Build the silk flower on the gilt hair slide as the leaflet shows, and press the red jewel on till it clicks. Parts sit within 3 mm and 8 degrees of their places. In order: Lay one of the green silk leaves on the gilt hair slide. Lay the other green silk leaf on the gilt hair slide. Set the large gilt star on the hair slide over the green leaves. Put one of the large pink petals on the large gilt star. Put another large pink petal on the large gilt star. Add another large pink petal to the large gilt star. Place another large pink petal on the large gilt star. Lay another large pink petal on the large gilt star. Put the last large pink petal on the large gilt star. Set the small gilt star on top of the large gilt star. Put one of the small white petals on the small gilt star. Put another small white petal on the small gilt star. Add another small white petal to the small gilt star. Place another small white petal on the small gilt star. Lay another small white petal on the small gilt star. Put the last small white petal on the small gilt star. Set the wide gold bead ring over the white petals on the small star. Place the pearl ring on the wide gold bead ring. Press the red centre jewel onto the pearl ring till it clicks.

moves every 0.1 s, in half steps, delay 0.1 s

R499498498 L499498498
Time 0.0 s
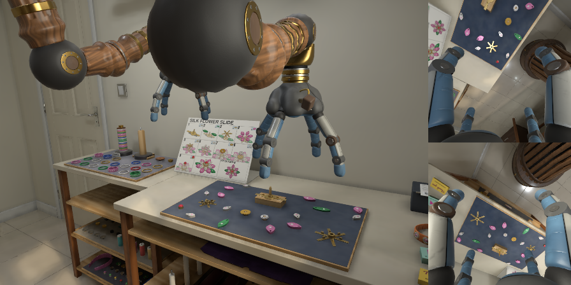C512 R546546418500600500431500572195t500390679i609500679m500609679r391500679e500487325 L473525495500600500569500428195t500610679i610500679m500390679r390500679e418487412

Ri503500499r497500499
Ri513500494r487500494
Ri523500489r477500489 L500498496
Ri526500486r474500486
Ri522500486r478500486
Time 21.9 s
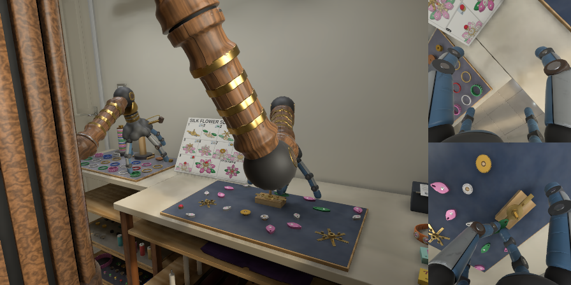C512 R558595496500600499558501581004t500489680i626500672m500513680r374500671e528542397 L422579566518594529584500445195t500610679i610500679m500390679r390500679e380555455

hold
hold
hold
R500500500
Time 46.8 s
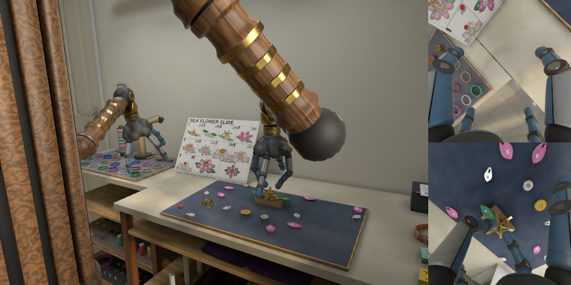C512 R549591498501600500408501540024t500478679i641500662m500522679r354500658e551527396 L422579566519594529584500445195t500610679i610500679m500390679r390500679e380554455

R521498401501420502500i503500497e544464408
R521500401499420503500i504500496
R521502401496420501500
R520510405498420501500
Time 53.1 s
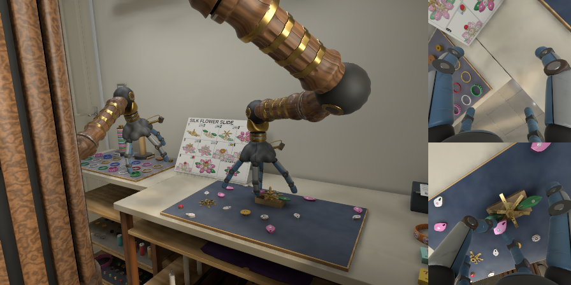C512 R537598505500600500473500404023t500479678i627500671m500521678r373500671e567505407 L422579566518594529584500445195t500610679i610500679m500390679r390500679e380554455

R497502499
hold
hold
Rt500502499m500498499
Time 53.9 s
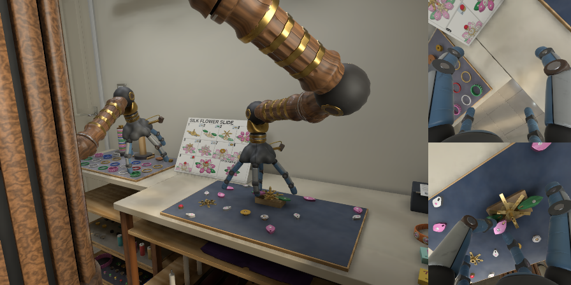C512 R537599505500600500472500404025t500478679i627500671m500522679r373500671e567505407 L422579566518594529584500445195t500610679i610500679m500390679r390500679e380554455

hold
Ri507500496r493500496
Rt500499500i513500491m500501500r487500491
R499492498t500499500i515500489r485500489
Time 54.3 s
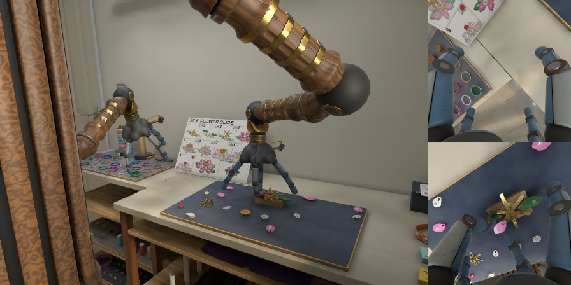C512 R537599505500600500472500404029t500476679i632500668m500525679r367500668e567505407 L422579566518594529584500445195t500610679i610500679m500390679r390500679e380554455

R499480498i512500491m500501500r488500491
R494472506500502500500i508500494r492500494
R486472517
R471478534500504500500i501500499
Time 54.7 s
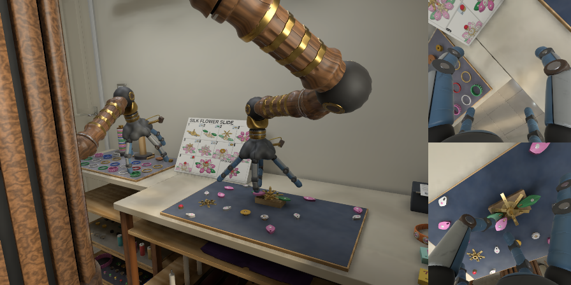C512 R536594506500600500472500404031t500475679i645500658m500525679r355500659e568504409 L422579566518594529584500445195t500610679i610500679m500390679r390500679e380554455

R455488556500506500500i501500499r499500499
R447496571500506500500r498500498
R444498574500506500500
R443498573502508499500
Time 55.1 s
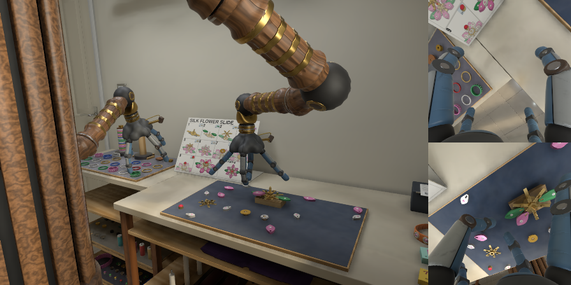C512 R525592521500600499467499406031t500475679i644500659m500526679r356500660e561504425 L422579566518594529584500446195t500610679i610500679m500390679r390500679e380554455

R445502572502508499500r497500497
R448510569502506499500
R451522564502506499500
R463528548504506499500
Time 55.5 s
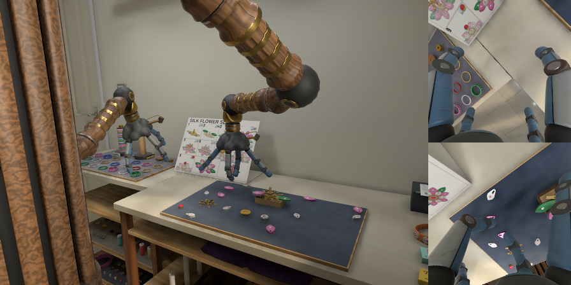C512 R515594535500600499462499407031t500475679i644500659m500526679r357500660e552504438 L422579566518594529584500445195t500610679i610500679m500390679r390500679e380554455

R481532525504504499500
R494524508
R500510500
hold
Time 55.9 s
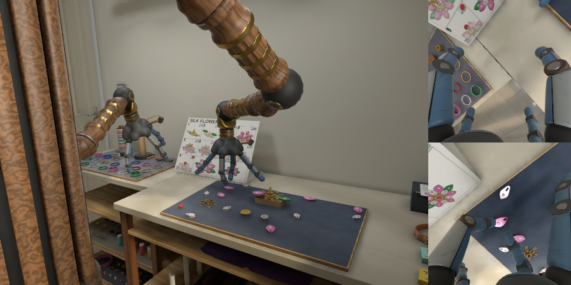C512 R511600541500600499460499408031t500475679i644500659m500526679r357500660e544505445 L422579566519594529584500445195t500610679i610500679m500390679r390500679e380554455

hold
hold
R499514498500502500500t500497500m500503500
R499528498500504500500
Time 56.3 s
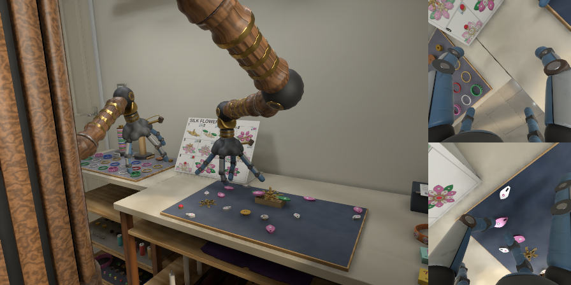C512 R511602541500600500459500409032t500474679i644500659m500526679r357500660e544506445 L422579566519594529584500445195t500610679i610500679m500390679r390500679e380554454

R499528498e488504508
R501520497
R502510499
R499506498
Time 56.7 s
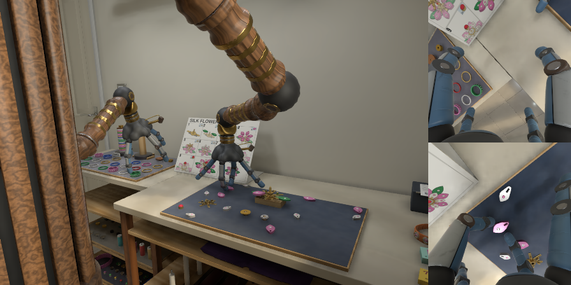C512 R511607541500600500459500409037t500472679i644500659m500528679r357500660e542507446 L422579566519594529584500445195t500610679i610500679m500390679r390500679e380554455

hold
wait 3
R501498497
R503498497
hold
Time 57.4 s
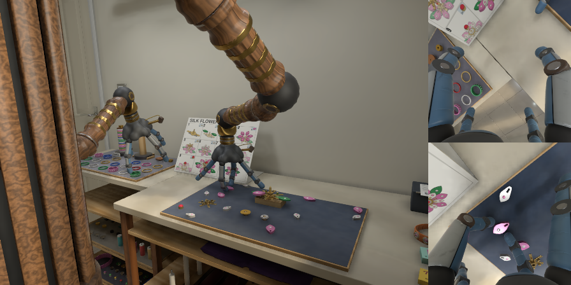C512 R511607541500600500459500409037t500472679i644500659m500528679r357500660e542507446 L422579566519594529584500445195t500610679i610500679m500390679r390500679e380554455

hold
hold
Rt500504500m500495500r497500497
hold
Rt500504500
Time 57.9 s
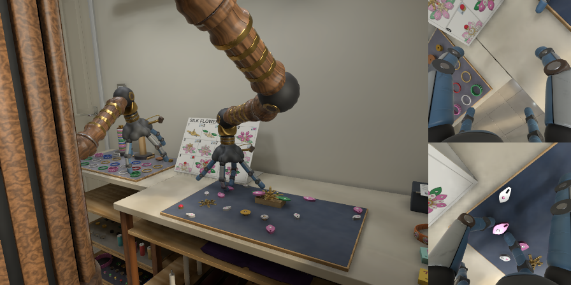C512 R511607541500600500459500409032t500475679i644500659m500526679r357500660e542507446 L422579566519594529584500445195t500610679i610500679m500390679r390500679e380554455

Rt500504500m500495500r497500497
Rt500504500m500495500
Rt500501500m500499500
R499500498t500503498i499500500m500493497r499500499
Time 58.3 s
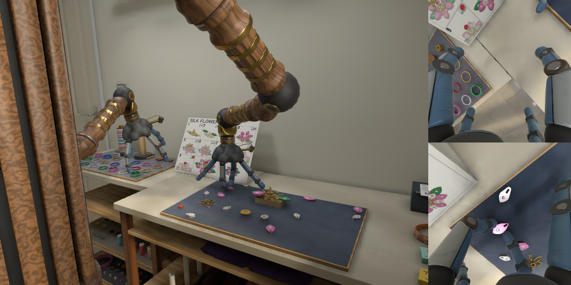C512 R511607541500600500459500409025t500478679i644500659m500523679r358500661e542507446 L422579566519594529584500445195t500610679i610500679m500390679r390500679e380554455

Rt500504498i496500503r502500501
R499490498500502500500i495500504r504500503
R501470497500504500500i497500503r503500503
R513450489500520500500t500502499m500497498
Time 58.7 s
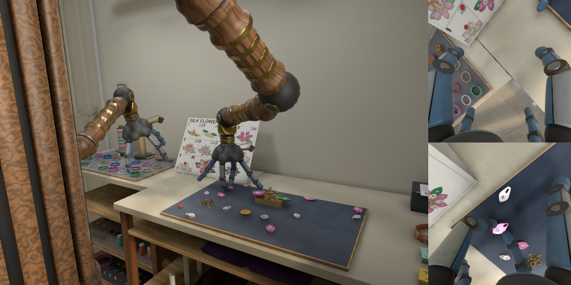C512 R511605541500600500457500410022t500479678i635500667m500521679r365500667e543507445 L422579566519594529584500445195t500610679i610500679m500390679r390500679e380554455

R531436478500544500500
R550442465500562500500
R563462455500572500500
R573482447498576501500e529518440
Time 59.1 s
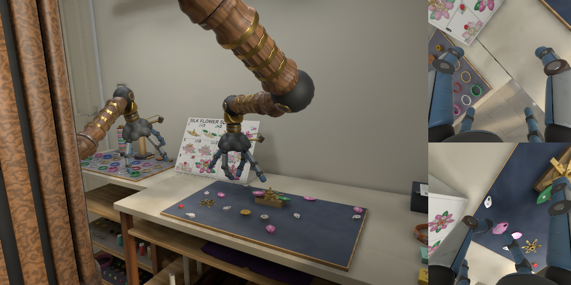C512 R522593534501600501423501437023t500479678i637500665m500521678r363500665e551508435 L422579566519594529584500445195t500610679i610500679m500390679r390500679e380554454

R577494444498576501500e524522438
R579498445498578501500t500503499i499500500m499496499r501500501e516526438
R577500446498578501500t500504498i499500501m499495498r502500501
R577502446500576500500i497500502
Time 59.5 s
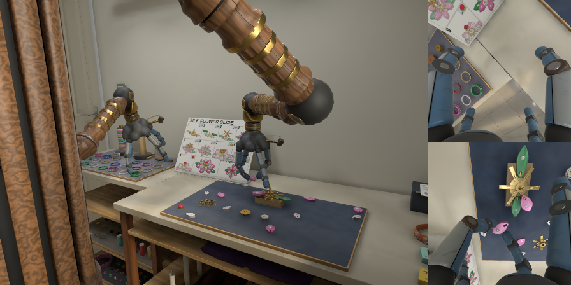C512 R537592524500600500401500485023t500479678i636500666m500521678r363500665e555512423 L422579566519594529584500445195t500610679i610500679m500390679r390500679e380555455

R573504447500574500500i495500503m500495498
R560508458497562499500i498500502m501495498r504500503
R541512470497542499500i497500502r506500504
R520512485497524499500i496500502
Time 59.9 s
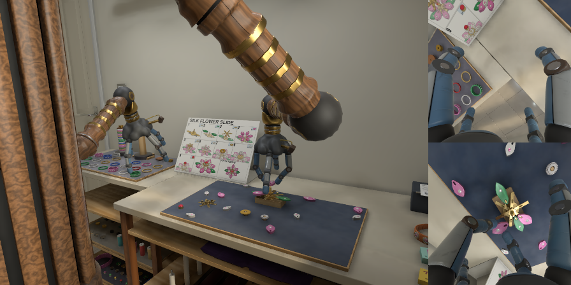C512 R552594514499600500407499536022t500479678i633500668m500521679r367500668e555519410 L422579566519594529584500445195t500610679i610500679m500390679r390500679e380555455

R506504494i498500501r503500501
Ri498500501r502500501
R497498499t500502499i499500501m499496498
Ri499500500r499500500
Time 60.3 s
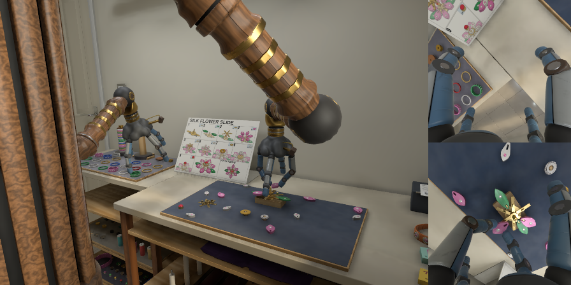C512 R554595513500600499409500543022t500479678i629500670m501521679r372500671e554521408 L422579566519594529584500445195t500610679i610500679m500390679r390500679e380555455

Ri501500499r498500499
hold
R497498499
R496498501
Ri501500499m501497499r499500499
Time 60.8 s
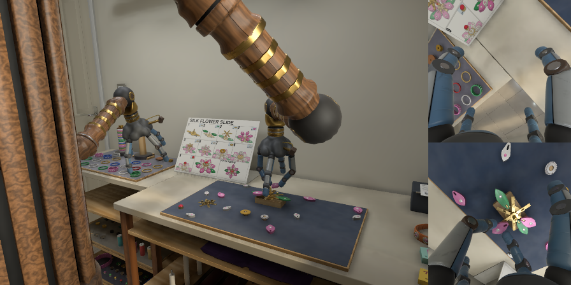C512 R554595513500600499409500542022t500479678i630500669m500521679r370500670e554520409 L422579566518594529584500445195t500610679i610500679m500390679r390500679e380555455

hold
hold
hold
hold
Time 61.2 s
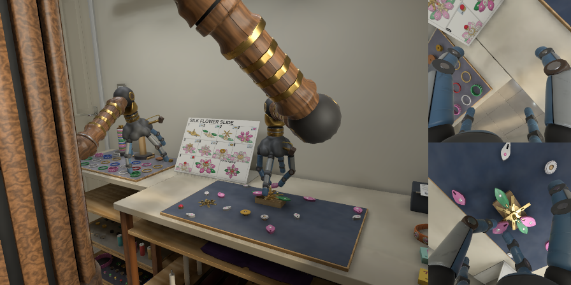C512 R554595513500600499409500542023t500479678i631500669m501521679r369500669e554520409 L422579566518594529584500445195t500610679i610500679m500390679r390500679e380555455

Ri501500500m499496498
hold
hold
R499504496502502499500
R497508497502504499500
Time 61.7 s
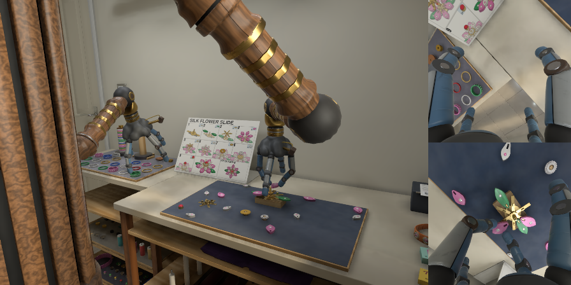C512 R554595513500600500409500542023t500479678i632500668m500521679r369500669e554521408 L422579566518594529584500445195t500610679i610500679m500390679r390500679e380555455

R497508497500502500500
R497506499
R499504498
R499502498
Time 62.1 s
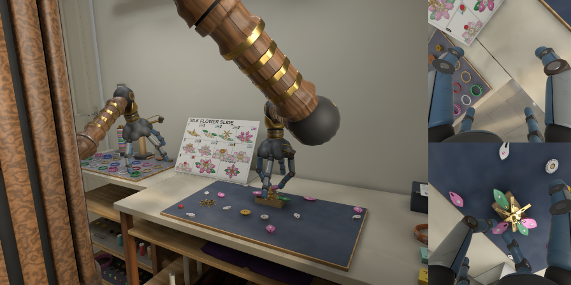C512 R554597513500600500410500544023t500479678i632500668m500521679r369500669e553521408 L422579566518594529584500445195t500610679i610500679m500390679r390500679e380555455

R499504498
R497504499
R497504499
R499502498
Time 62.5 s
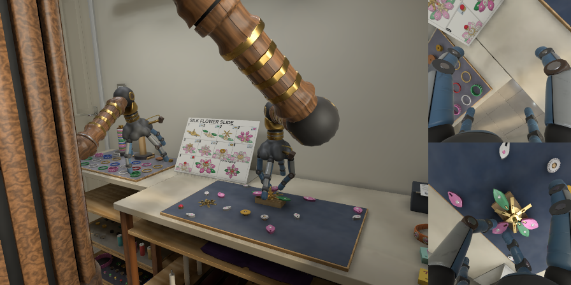C512 R554598513500600500410500544023t500479678i632500668m500521679r369500669e553522408 L422579566518594529584500445195t500610679i610500679m500390679r390500679e380555455

hold
hold
hold
hold
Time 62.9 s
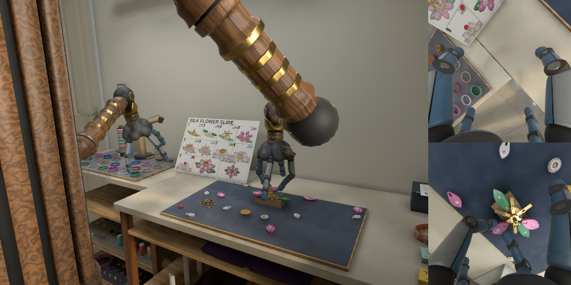C512 R554599513500600500410500544023t500479678i632500668m500521679r369500669e553522408 L422579566518594529584500445195t500610679i610500679m500390679r390500679e380555455

Rm501496498
hold
hold
hold
hold
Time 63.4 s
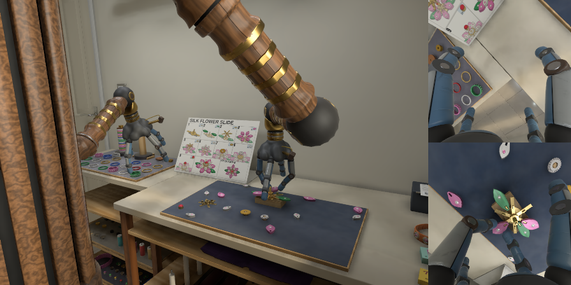C512 R554599513500600500410500544022t500479678i632500668m501521679r369500669e553522408 L422579566518594529584500445195t500610679i610500679m500390679r390500679e380555455

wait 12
R501498497
hold
hold
hold
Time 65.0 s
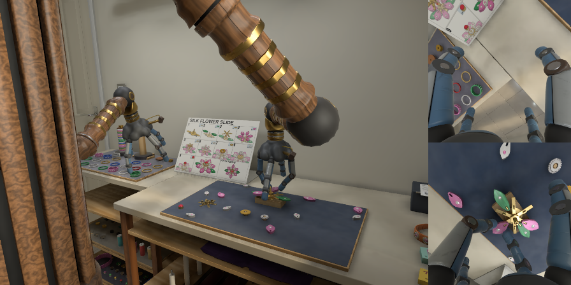C512 R554599512500600500410500544022t500479678i632500668m501521679r369500669e553522408 L422579566518594529584500445195t500610679i610500679m500390679r390500679e380555455

hold
Rm499496498
hold
Rt500501499m499498499
Rt500499500m501500500
Rm501501500
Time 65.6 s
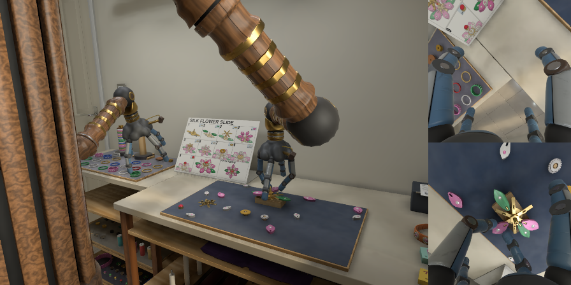C512 R554599512500600500410500544023t500478678i632500668m500521679r369500669e553522408 L422579566518594529584500445195t500610679i610500679m500390679r390500679e380555455

Rt500498500m501502500
Rt500498500m500503500
Rt500498500
Ri506500496m499503500r493500495
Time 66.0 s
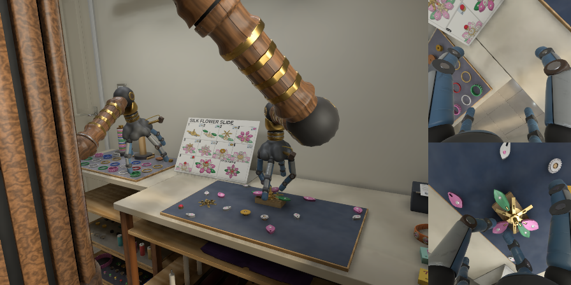C512 R554599512500600500410500544028t500476678i632500668m501524679r369500669e553522408 L422579566518594529584500445195t500610679i610500679m500390679r390500679e380555455

Rt500499500i510500493r489500492
R497492499i511500491r488500491
R497478499i508500493r491500493e510488505
R505472496500492500500i504500496
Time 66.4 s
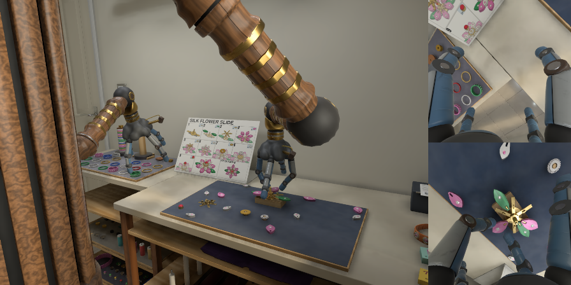C512 R554597512500600500410500544031t500475678i641500662m500526679r358500661e553522408 L422579566518594529584500445195t500610679i610500679m500390679r390500679e380555455

R517474495500480500500i503500497
R532482494500460500500i503500497r498500499
R550492492500440500500
R559498488500430500500i507500494
